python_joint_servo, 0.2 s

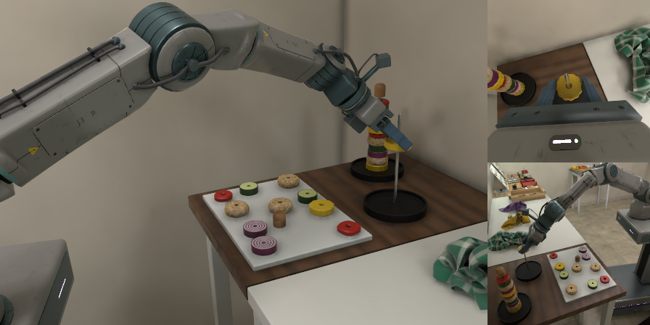R joints -20 61 24 52 -65 41 -115, 814 336 160, 71 -1 -71, 0 -100 1, 52. Torso joints 541. Camera 395 -552 494, 11 93 -36, 99 -14 -6
arm.servo_j([-0.344, 1.067, 0.411, 0.914, -1.140, 0.722, -2.001])
arm.gripper.move(0.052)
torso.move(0.541)

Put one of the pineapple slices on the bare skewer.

arm.servo_j([-0.366, 1.127, 0.348, 0.940, -1.189, 0.645, -1.900])
arm.gripper.move(0.051)
